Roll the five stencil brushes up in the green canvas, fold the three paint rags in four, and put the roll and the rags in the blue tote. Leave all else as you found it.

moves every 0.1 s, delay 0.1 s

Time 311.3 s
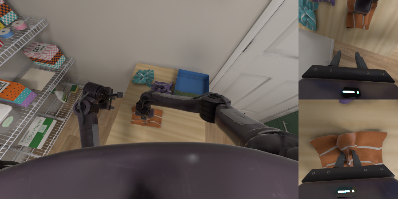C561 R497698327505598519599498484021e562599296 L450656330506597525495525403045e460623231

R501503499500500500497 L500500499
hold
R501503498500500501497
hold
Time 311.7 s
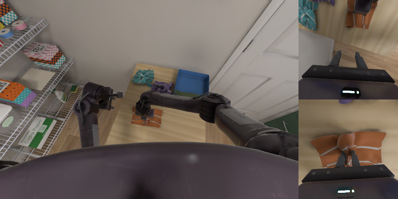C561 R497698327504598519599499484016e563599296 L450656330506597525495525403045e460623231

R500503499500500500497
hold
R500503499500500500497
hold
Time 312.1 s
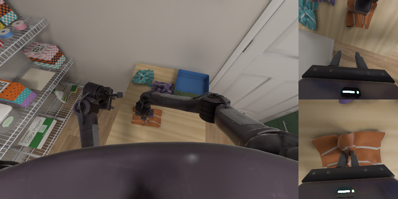C561 R497698327505598519599498484013e562599296 L450656330506597525495525403045e460623231

R500503498500500501497
hold
R500503498500500501497
hold
